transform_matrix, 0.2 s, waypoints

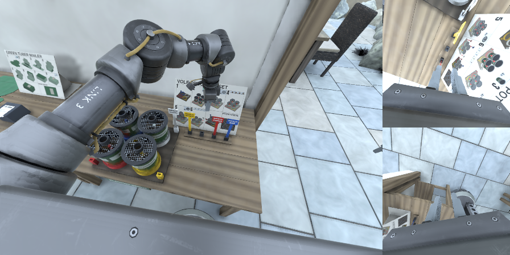R 411 -578 341, 0 0 -100, -91 -42 0, 26. L 619 4 272, 1 0 -100, 99 15 0, 24. Base. Camera 124 11 751, 60 9 -80, 14 -99 0
right matrix: 0.422 -0.907 -0.003 0.411 -0.907 -0.422 0.001 -0.578 -0.002 0.002 -1.000 0.341; gripper: 0.026
left matrix: -0.153 0.988 0.005 0.619 0.988 0.153 -0.004 0.004 -0.005 0.005 -1.000 0.272; gripper: 0.024
base: 0.000 0.000 0.000

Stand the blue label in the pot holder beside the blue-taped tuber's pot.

left matrix: -0.152 0.988 0.005 0.619 0.988 0.152 -0.004 0.004 -0.005 0.005 -1.000 0.272
base: 0.000 0.000 -0.021
